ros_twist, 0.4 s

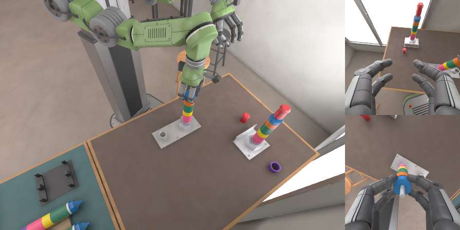R 465 -115 228, 0 0 -100, 15 -99 0, 17, tips 19 -17 146, 18 17 146, -18 18 146, -18 -18 146. L 467 155 309, 64 -18 -74, -28 -96 0, 44, tips 18 30 147, 18 -30 146, -18 -30 146, -18 30 147. Camera 670 -509 747, -33 45 -83, 80 60 1

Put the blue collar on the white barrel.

right_twist: {linear: {x: 0.000, y: 0.000, z: 0.000}, angular: {x: 0.00, y: 0.00, z: 0.00}}
right_gripper: {position: 0.031}
right_thumb: {thumb_x: -0.001, thumb_y: -0.019, thumb_z: 0.000}
right_index: {index_x: 0.000, index_y: 0.020, index_z: 0.001}
right_middle: {middle_x: 0.000, middle_y: 0.017, middle_z: 0.001}
right_ring: {ring_x: 0.000, ring_y: -0.018, ring_z: 0.000}
left_twist: {linear: {x: 0.000, y: 0.000, z: 0.000}, angular: {x: 0.00, y: 0.00, z: 0.00}}
left_gripper: {position: 0.045}
left_thumb: {thumb_x: 0.000, thumb_y: 0.000, thumb_z: 0.000}
left_index: {index_x: 0.000, index_y: 0.000, index_z: 0.000}
left_middle: {middle_x: 0.000, middle_y: 0.000, middle_z: 0.000}
left_ring: {ring_x: 0.000, ring_y: 0.000, ring_z: 0.000}
